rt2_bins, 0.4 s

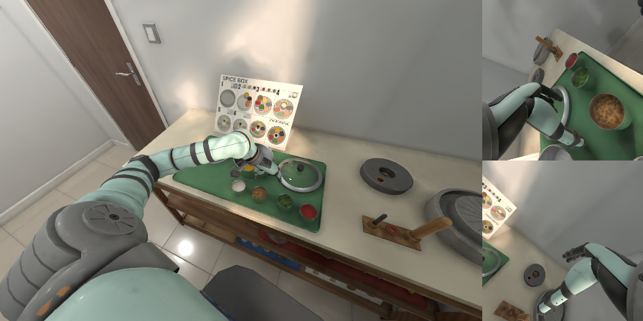R 522 -138 537, 0 0 -100, 100 0 0, 81, tips 13 -10 103, 18 89 104, 3 90 105. L 461 170 82, 18 6 -98, -31 95 0, 50, tips 13 3 105, 13 -82 105, 5 -36 62. Base. Head 32 42. Camera 119 45 569, 56 39 -73, 52 -85 -6

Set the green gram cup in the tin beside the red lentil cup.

0 128 127 128 128 128 128 0 128 128 128 128 128 128 128 128 128 107 70 116 137 100 121 98 128 128 128 128 128 128 128 128 128 128 128 128 128 128
